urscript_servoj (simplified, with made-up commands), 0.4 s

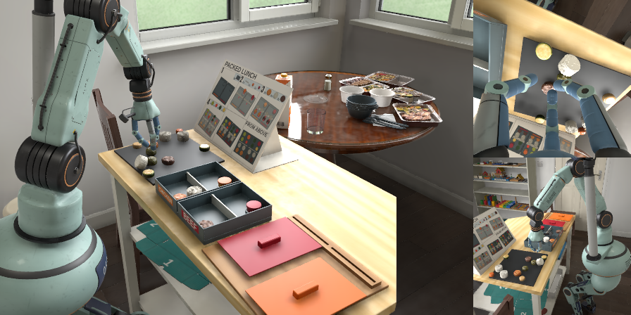R joints -65 19 112 -19 47 -26, 191 386 104, 6 -5 -100, -23 97 -7, 23, tips 0 -35 146, 10 6 146, -10 6 146. Torso joints 205. Base. Camera 196 -1033 752, 18 88 -45, 98 -20 0
servoj([-1.1272, 0.3303, 1.9596, -0.3339, 0.8238, -0.4518])
rq_move(214)
set_thumb([0.000, -0.035, 0.146])
set_index([0.010, 0.006, 0.146])
set_middle([-0.010, 0.006, 0.146])
set_torso([0.205])
set_base([0.000, 0.000, 0.0000])

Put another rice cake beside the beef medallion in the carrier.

servoj([-1.1552, 0.3694, 1.9563, -0.3209, 0.7901, -0.5616])
set_thumb([0.000, -0.036, 0.147])
set_index([0.010, 0.005, 0.146])
set_middle([-0.010, 0.006, 0.147])
